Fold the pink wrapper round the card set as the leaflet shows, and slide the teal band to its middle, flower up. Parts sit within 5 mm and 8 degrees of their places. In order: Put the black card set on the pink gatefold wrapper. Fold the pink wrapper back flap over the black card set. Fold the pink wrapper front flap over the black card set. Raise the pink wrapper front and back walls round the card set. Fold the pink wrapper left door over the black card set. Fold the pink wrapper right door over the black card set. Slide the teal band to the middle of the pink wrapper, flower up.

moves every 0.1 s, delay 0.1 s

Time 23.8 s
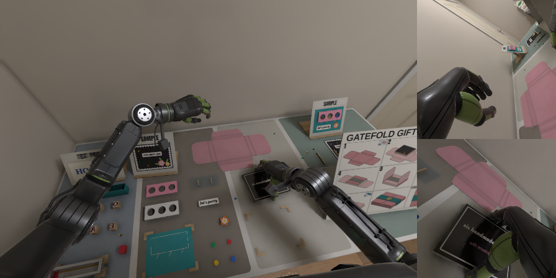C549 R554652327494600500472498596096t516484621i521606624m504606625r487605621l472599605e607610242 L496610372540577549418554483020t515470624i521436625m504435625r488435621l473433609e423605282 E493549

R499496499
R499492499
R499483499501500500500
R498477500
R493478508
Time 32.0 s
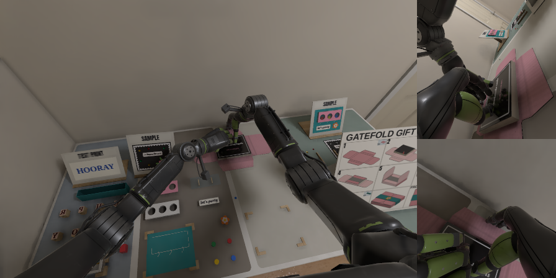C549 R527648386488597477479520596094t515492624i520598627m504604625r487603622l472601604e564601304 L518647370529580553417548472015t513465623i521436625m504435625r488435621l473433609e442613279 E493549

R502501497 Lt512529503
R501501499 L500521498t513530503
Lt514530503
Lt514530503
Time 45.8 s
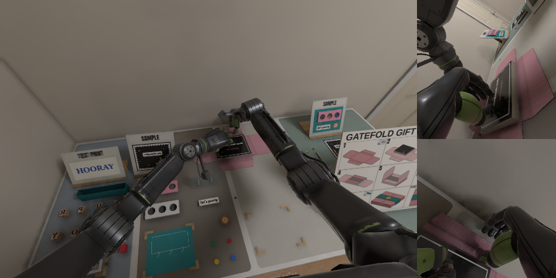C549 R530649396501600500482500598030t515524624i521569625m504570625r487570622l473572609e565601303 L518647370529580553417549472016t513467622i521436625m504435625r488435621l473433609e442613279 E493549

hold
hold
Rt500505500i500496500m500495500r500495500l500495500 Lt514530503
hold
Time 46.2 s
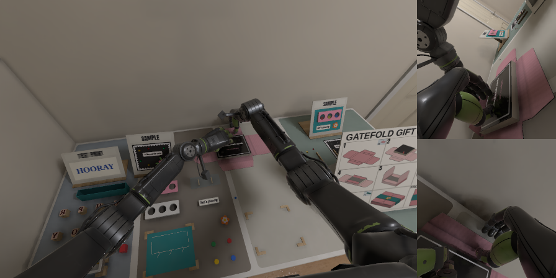C549 R530649396501600500482500598029t515525624i521568625m504569625r487569622l473571609e565601303 L518647370529580553417549472016t513467622i521436625m504435625r488435621l473433609e442613279 E493549

R501501501r500495500l500495500
Rt500504500i500496500m500495500r500495500l500495500
Rt499504500i500496500m500495500r500495500l500495500
Rr500495500l500495500
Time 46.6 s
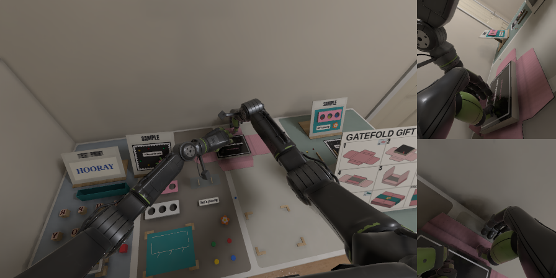C549 R530649396501600500482500598017t515530624i521563625m504562625r487562622l472564609e565601303 L518647370529580553417549472016t513466622i521436625m504435625r488435621l473433609e442613279 E493549

Rt500504500i500496500m500495500r500495500l500495500
Rt500504500i500496500m500495500r500495500l500495500
Rt500504500i500496500m500495500r500495500l500495500
Rt500505500i500496500m500495500r500495500l500495500
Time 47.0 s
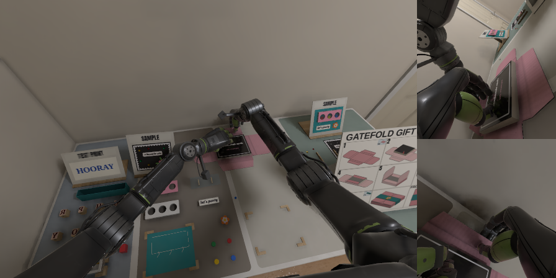C549 R530649396501600500482500598009t515534624i521559625m504557625r487557622l472559609e565601303 L518647370529580553417549472016t513466622i521436625m504435625r488435621l473433609e442613279 E493549

Rt500503500i500496500m500495500r500495500l500495500
Rt500500499i500496500m500495500r500499500
Rt500500499i500495500
Rt500503499m500499499r500498499l500498500
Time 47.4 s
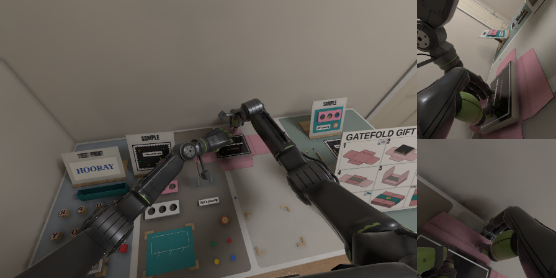C549 R530649396501600500482500598003t515534624i521554625m504552626r487554622l472553609e565601303 L518647370529580553417549472016t513466622i521436625m504435625r488435621l473433609e442613279 E493549

Rt501512497i500497498m501498498l500497500
Rt502519494i499495497m501497498r501497499
Rt502524492i499492496m501495498r501497499
Rt502522492r501496498
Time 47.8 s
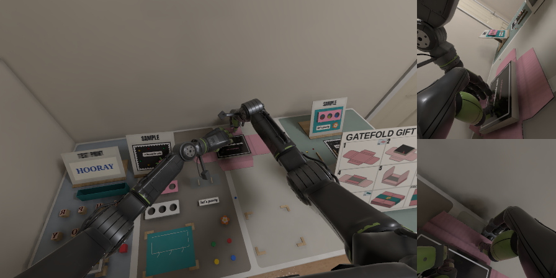C549 R530649396501600500482501598000t515537624i521552624m504551625r487553622l472551609e565601303 L518647371529580553417549472016t513466622i521436625m504435625r488435621l473433609e442613279 E493549

Rm500494497
Rt502520492
hold
hold
R500500502
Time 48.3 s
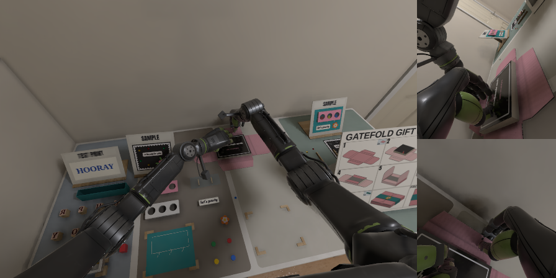C549 R530649396501600499482501598000t515538624i521551624m504551625r488553622l472550609e565601303 L518647371529580553417549472016t513466622i521436625m504435625r488435621l473433609e442613279 E493549

R501499501501500500500
R501498499503500500500
R501497496504501500500
R502496495504501501500
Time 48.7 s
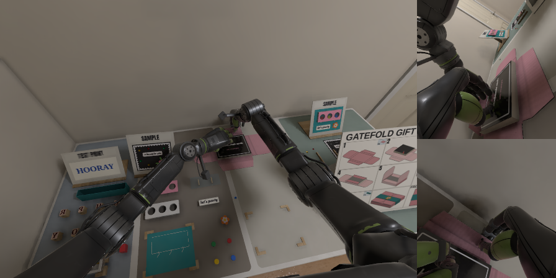C549 R531649395501600501482499598000t515538624i521551624m504551625r488553621l472550609e566603302 L518647370529580553417549472016t513466622i521436625m504435625r488435621l473433609e442613279 E493549

R502495494504500501500
R502495494504500501500e513506491
R502495493505500501500
R502495492507500502500
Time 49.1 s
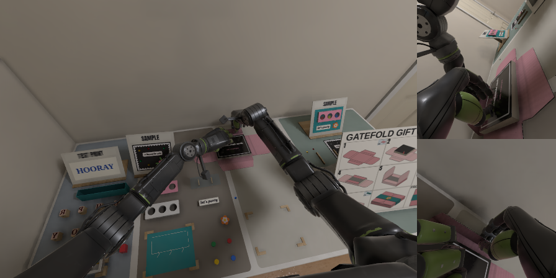C549 R531647392500600507482493598000t515539624i521551624m504551625r488552621l472550609e571606298 L518647370529580553417549472016t514466622i521436625m504435625r488435621l473433609e442613279 E493549

R503496491509500502500
R503497491510500502500 Lt513530504
R503499490510500502500
R503500490510500502500
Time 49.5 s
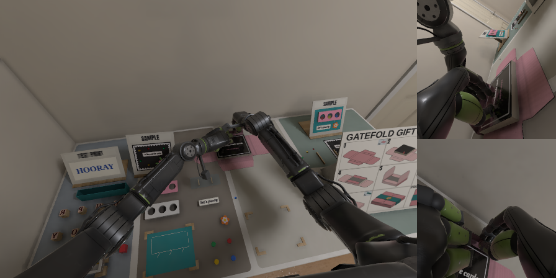C549 R532645388497597522482478596000t515539624i521551624m504551625r488551621l472550609e577612288 L518647370529580553417548472015t514466622i521436625m504435625r488435621l473433609e442613279 E493549

R503501490510500502500
R503502491510500502500 Lt513531503
R502503492509500501500t502520492m501493497r500499500l501499500
R502502494506501501500 Lt513532503
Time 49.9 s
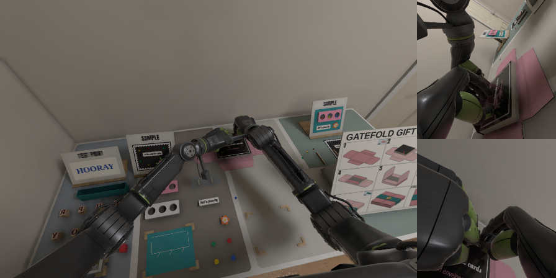C549 R532645384494593535483464592000t515539624i521551624m504551625r488551621l472550609e579616281 L518647370529580553417549472015t513466623i521436625m504435625r488435621l473433609e442613279 E493549

R502502497503501501500
R501501499501500500500 Lt513533503
hold
Lt513534502
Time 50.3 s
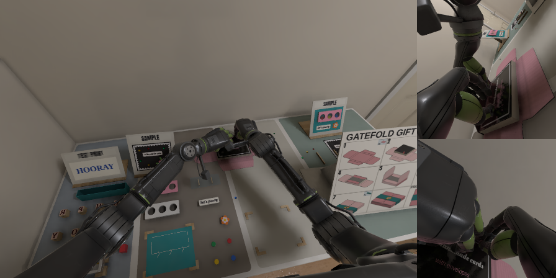C549 R533645383494591542483458589000t515539624i521551624m505551625r488551621l473549609e580618276 L518647370529580553417549472015t514466623i521436625m504435625r488435621l473433609e442613279 E493549

hold
R501501501500500500500 Lt512535502
hold
hold
